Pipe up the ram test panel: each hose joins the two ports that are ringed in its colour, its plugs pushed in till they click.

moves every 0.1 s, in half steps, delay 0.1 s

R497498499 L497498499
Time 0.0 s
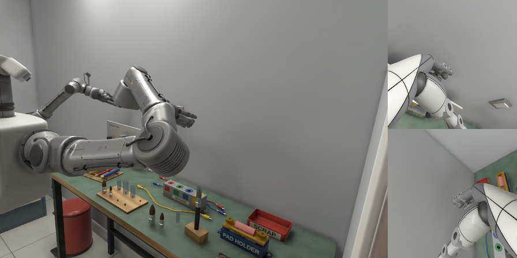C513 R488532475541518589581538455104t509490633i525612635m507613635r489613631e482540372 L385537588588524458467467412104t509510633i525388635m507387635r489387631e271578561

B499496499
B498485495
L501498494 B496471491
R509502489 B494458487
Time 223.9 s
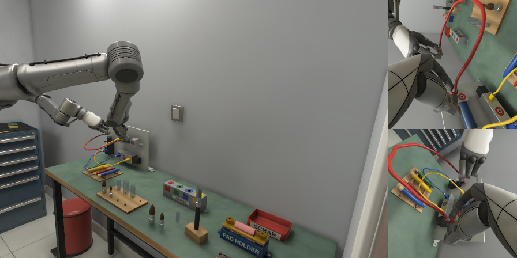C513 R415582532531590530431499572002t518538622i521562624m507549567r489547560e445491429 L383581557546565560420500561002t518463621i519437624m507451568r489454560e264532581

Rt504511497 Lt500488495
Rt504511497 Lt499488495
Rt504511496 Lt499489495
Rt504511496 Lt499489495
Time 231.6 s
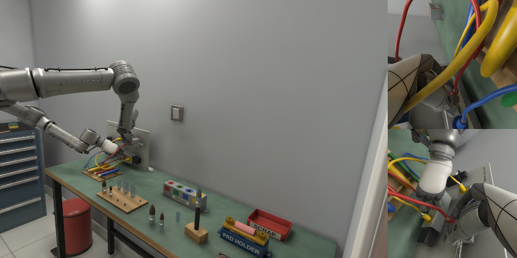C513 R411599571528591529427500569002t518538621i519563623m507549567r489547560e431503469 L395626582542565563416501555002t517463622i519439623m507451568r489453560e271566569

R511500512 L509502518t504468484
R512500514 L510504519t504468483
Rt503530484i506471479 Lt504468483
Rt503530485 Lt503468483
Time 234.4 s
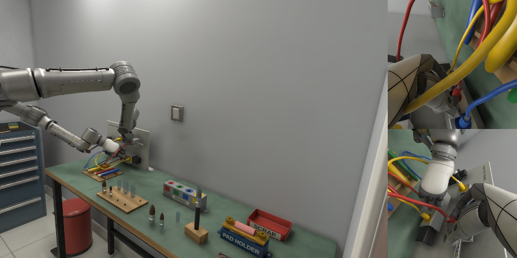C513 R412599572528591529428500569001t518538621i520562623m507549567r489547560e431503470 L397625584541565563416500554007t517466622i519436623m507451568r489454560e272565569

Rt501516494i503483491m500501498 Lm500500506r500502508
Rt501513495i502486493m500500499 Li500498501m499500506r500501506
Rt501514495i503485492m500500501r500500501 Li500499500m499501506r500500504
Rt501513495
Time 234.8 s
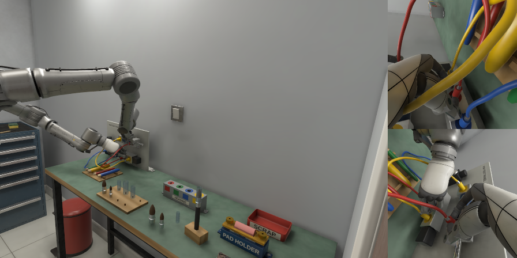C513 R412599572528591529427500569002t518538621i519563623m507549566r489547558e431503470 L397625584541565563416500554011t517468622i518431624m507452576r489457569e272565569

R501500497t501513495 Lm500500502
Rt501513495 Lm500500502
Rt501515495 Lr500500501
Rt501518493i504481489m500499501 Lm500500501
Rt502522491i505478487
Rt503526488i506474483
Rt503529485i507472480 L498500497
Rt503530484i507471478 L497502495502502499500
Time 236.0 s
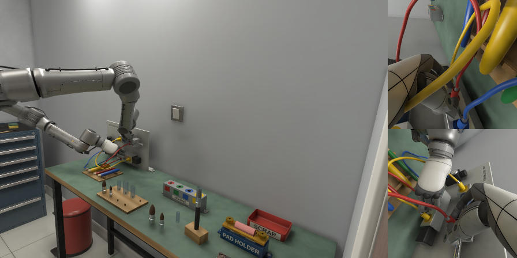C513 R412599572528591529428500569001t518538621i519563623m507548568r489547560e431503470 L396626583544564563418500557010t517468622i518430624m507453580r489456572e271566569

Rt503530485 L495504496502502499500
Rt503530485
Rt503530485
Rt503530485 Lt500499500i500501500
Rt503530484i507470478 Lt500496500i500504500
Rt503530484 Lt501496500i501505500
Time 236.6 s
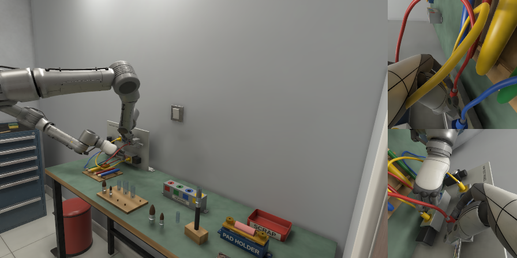C513 R412599572528591529428500569001t518539621i519563623m507548568r489547560e431503470 L395626582545563563419500558009t517467622i518430624m507453580r489456572e270568568

Rt503530484 Lt501495500i501505500
Rt503530485 Lt501496500i501505500
Rt503530485 Lt500501500i500502500
Rt502529485i506471479 Lt501491497i501510495m500500499r500500499
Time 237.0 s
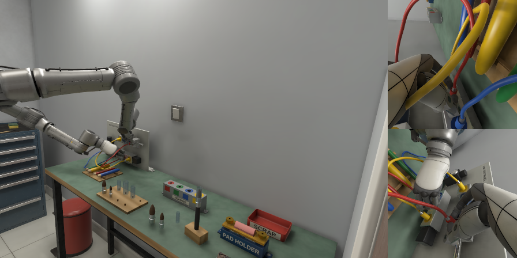C513 R412599572528591529428500569001t518538621i519563623m507548568r489547560e431503470 L395627582545563563419500558003t517463622i519435624m507453580r489456572e270568568

Rt501524489i505475484m500501499 Lt502478490i504521487m500500497r500500497
Rt500519492i504479488 Lt504467483i506529479m500500496
Rt501522490i505476485 Lt504468483r500500497
Rt501525488i505474482 Lt504467483i507529480m500500497r500500497
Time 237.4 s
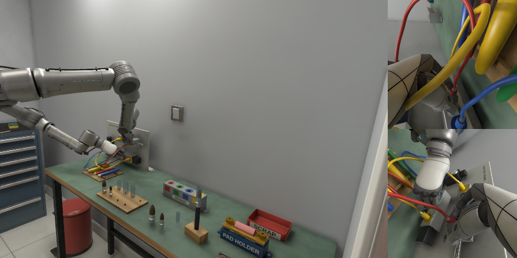C513 R412599572528591529428500569001t518538621i519563623m507549567r489547560e431503470 L395627583545563563419500558001t518462622i519437623m507453577r489456569e269568568

Rt501522490i505477485 Lt504468483m500500497r500500497
Rt500519492i504479488 Lt504468483m500500497r500500497
Rt500515494i503483490 Lt504468483m500500497r500499497
Rt500516494i503482490 L501496497498500501500t504468483m500500497r500499497
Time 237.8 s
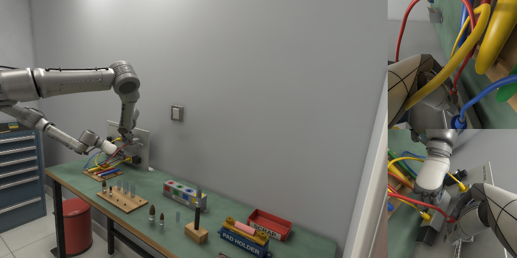C513 R412599572528591529428500569001t518538621i519563623m507549567r489547560e431503470 L395627583545563563419500558001t518462622i519437623m507453573r489456565e269568568

Rt501519492i503479488 L501496497497500502500t504468482m500500497r500499497
Rt501522490i502477485m500500501 L501496497495500503500t504468482m500500497r500499497
Rt502526488i503474483 L500494500494500506500t504468482m500499498r500499498
Rt502529486i506472480 Lt504468482m500499498r500499499
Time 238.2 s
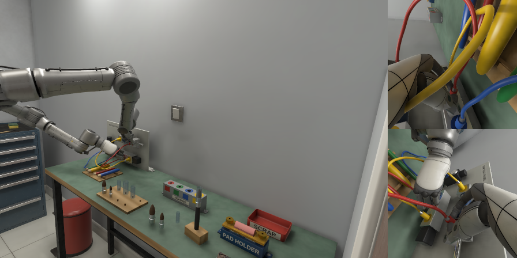C513 R412599572528591529428500569002t518538621i519562623m507549567r489547560e431503470 L395627583544565562418500558001t518462622i519437623m507453570r489455561e270566569

Rt503530485i507471479 L502496503497500502500t504468482m500498499r500499499
Rt503530484 L503496505t504469483i507528481
Rt503530484 L506498508t503469483i506528481
Rt503530485 L509500511t504468483i507529480
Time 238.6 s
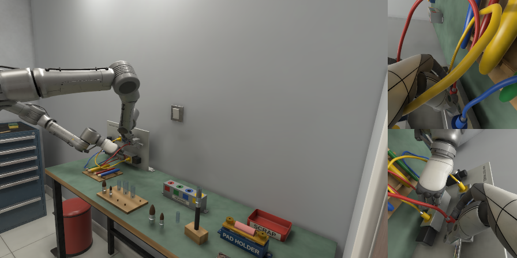C513 R412599572528591529427500569001t518538621i519562623m507549568r489547560e431503470 L395626583543567560418500558002t518462622i519437623m507451568r489454560e271563571

Rt503530485 L512498514t504468483
Rt503530484 L512500514t503468483
Rt502530484i507470478 L510500515t504468483
Rt502530484 L510500515t504468483
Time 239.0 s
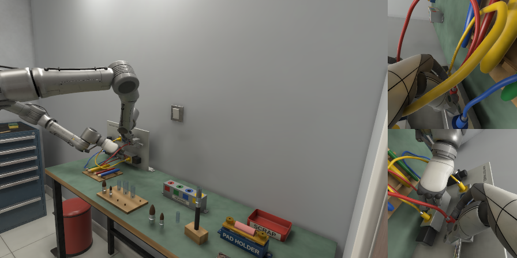C513 R412599572528591529427500569001t518538622i519562623m507549568r489547560e431503470 L396626583543567560419501558002t518462622i519437623m507451568r489454560e272562570

Rt502530484 Lt504468483
Rt502530484 Lt504468483
Rt502530484 Lt504468483
Rt502530484 Lt504468483
Rt502530484 L510500515t504468484
Rt502530484 L511500517t504468484
Rt502530484 L514500517t504468484
Rt502530484 L515500519t504468484
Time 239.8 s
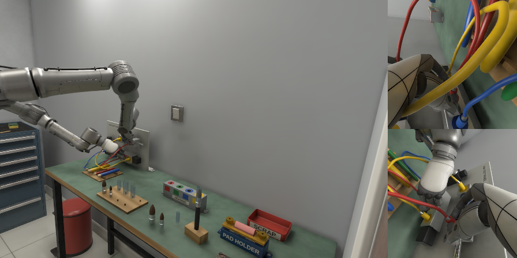C513 R412599572528591529428500569001t518538622i519563623m507549568r489547560e431503470 L396626583543567560419501558002t518462621i519437622m507451568r489454560e273563570

Rt502530484 L512502518t504468484
Rt501527487i506472481 Lt504467483
Rt501524489i505475484 Lt504467483
Rt501527487i506472481 Lt504467483
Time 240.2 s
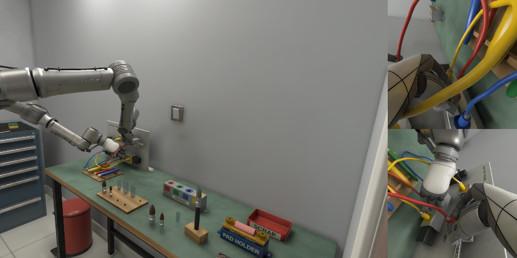C513 R412599572528591529428500569001t518538622i519563623m507549568r489547560e431503470 L397625585543567560418501558001t518462622i519438622m507451568r489454560e274562570

Rt502530484i507470478 Lt504467483
Rt502530484 Lt504467483
Rt502530484 L504504507t504467483
Rt502530484 L501502502t504467483
R499498496t502530484 L499500498t504467483
Rt502530484 L498498497t504468483
Rt502530485 L497498495t504468482
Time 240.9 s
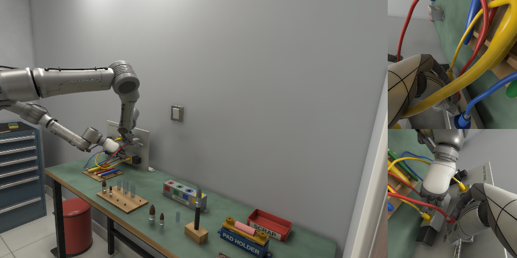C513 R412599572528591529427500569001t518538621i519563623m507549568r489547560e431503470 L397625585543567560418500558001t518462622i519438622m507451568r489454560e273562571

Rt502530485 Lt504468482
Rt502530485 Lt503472485i505524484m500500499
Rt502529485 Lt503474486i505523485
Rt502529485 Lt502478490i504519489
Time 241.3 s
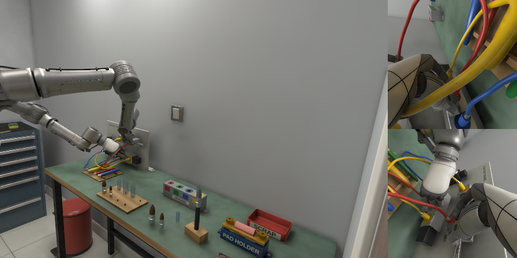C513 R412599572528591529427500569001t518539622i519563623m507549568r489547560e431503470 L396625585543567560418500558001t518461623i519438622m507451568r489454560e273562571

Rt502529485 Lt501492497i501507497m500500501
Rt502530485 Lt500501500i499500500m500500501
Rt502530485 Li500499500
Rt502529485 Lt500501500
Rt501529485 Lt500501500i500499500
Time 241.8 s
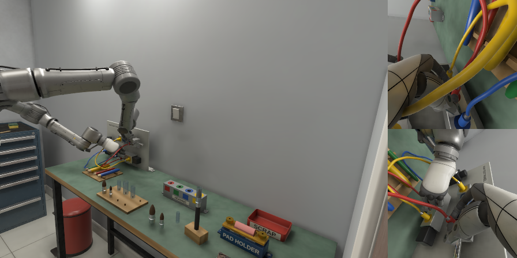C513 R412599572528591529427500569001t518539622i519563623m507549568r489547560e431503470 L396625584543568560418500558003t517463623i519437623m507451568r489454560e273561571

Rt501529485 Lt500503500i500497500
Rt501529485 Lt499506499i499493500m500501503r500501503
Rt501529485 Lm500502507r500501505
Rt501529485 Lt499502500i499497501m500502508r500501507
Rt501529485 Lm500501508r500501506
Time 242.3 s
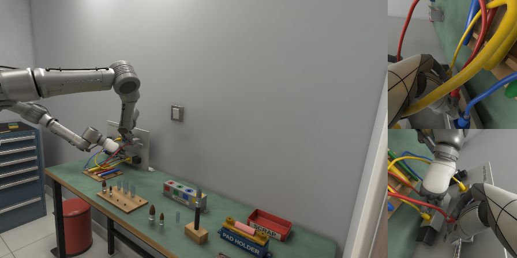C513 R412599572528591529427500569001t518539622i519563623m507549568r489547560e431503470 L396625584543568560418500558010t517468622i518431623m507452571r489454563e273561571

Rt501529485 Lr500501505
Rt501529485 Lr500501504
Rt501529485 L494498492m500499502
Rt501529485 L489500483
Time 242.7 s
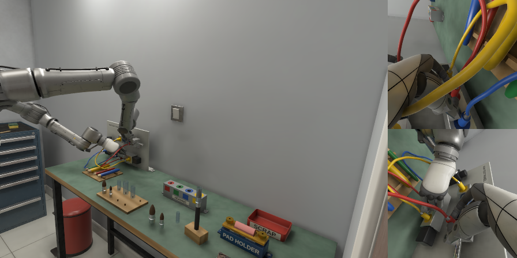C513 R412599572528591529427500569001t518539622i519563623m507549568r489547560e431503470 L396625584543568560418500558010t517468622i518430624m507453579r489456570e273561571

Rt501529485 L487500480
Rt501529485 L485500481
Rt501529485
Rt501529485
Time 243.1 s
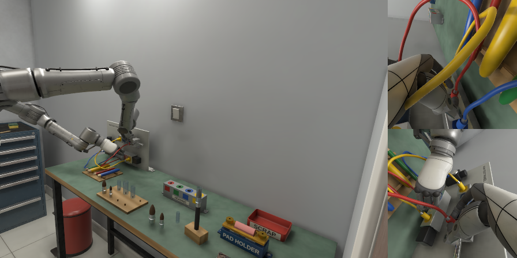C513 R412599572528591529427500569001t518539622i519563623m507549568r489547560e431503470 L394626581543568560418500558011t517468622i518430624m507453580r489456571e270563571

Rt501529485 L499498498
Rt501529485
Rt501529485
Rt501529484 L498498497500502500500
Rt501529484 L497500495
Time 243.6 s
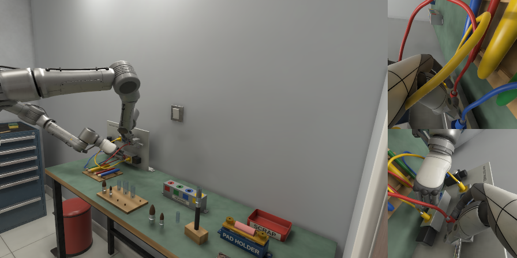C513 R412599572528591529427500569001t518539622i519563623m507549568r489547560e431503470 L394626581543568560419500558011t517468622i518430624m507453580r489456571e270563571

Rt501529485 L498502494502502499500
Rt501529485 L498502494503504501500
Rt501529485 L497502495
Rt501529484 L497500495502502499500
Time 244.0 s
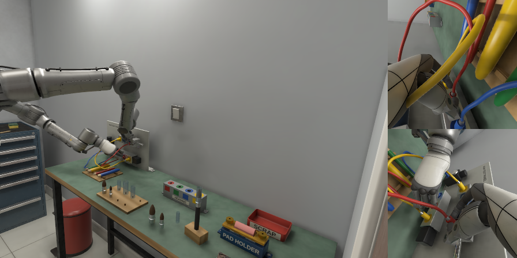C513 R412599572528591529427500569001t518539622i519563623m507549568r489547560e431503470 L393627580544567560420499560011t517468622i518430624m507453580r489456571e269563570

Rt501529484
Rt501529484
Rt501529484
Rt501529485 Lt501496500i501504500
Rt500529485 Lt501495500i501505500
